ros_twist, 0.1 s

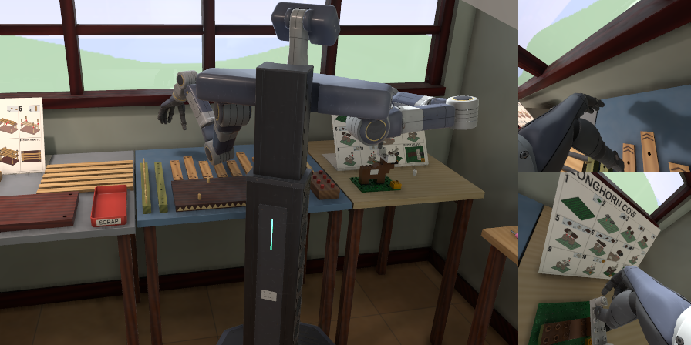R 537 -240 153, 0 0 -100, 100 -3 0, 13, tips 16 27 124, 15 67 126, 7 43 68, -10 41 60, -22 40 54. L 433 580 167, 0 0 -100, -50 -87 0, 96, tips 15 12 123, 21 -106 124, 4 -106 125, -13 -107 122, -28 -104 102. Base. Camera -1363 -300 804, 88 25 -39, 29 -96 3

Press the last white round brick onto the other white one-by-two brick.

right_twist: {linear: {x: 0.005, y: -0.010, z: 0.013}, angular: {x: 0.00, y: 0.00, z: 0.00}}
right_gripper: {position: 0.013}
right_thumb: {thumb_x: 0.000, thumb_y: 0.000, thumb_z: 0.000}
right_index: {index_x: 0.000, index_y: 0.000, index_z: 0.000}
right_middle: {middle_x: 0.000, middle_y: 0.011, middle_z: 0.000}
right_ring: {ring_x: 0.000, ring_y: 0.012, ring_z: 0.009}
right_little: {little_x: 0.000, little_y: 0.000, little_z: 0.000}
left_twist: {linear: {x: 0.000, y: 0.000, z: 0.000}, angular: {x: 0.00, y: 0.00, z: 0.00}}
left_gripper: {position: 0.096}
left_thumb: {thumb_x: 0.000, thumb_y: 0.000, thumb_z: 0.000}
left_index: {index_x: 0.000, index_y: 0.000, index_z: 0.000}
left_middle: {middle_x: 0.000, middle_y: 0.000, middle_z: 0.000}
left_ring: {ring_x: 0.000, ring_y: 0.000, ring_z: 0.000}
left_little: {little_x: 0.000, little_y: 0.000, little_z: 0.000}
cmd_vel: {linear: {x: 0.000, y: 0.000}, angular: {z: 0.00}}
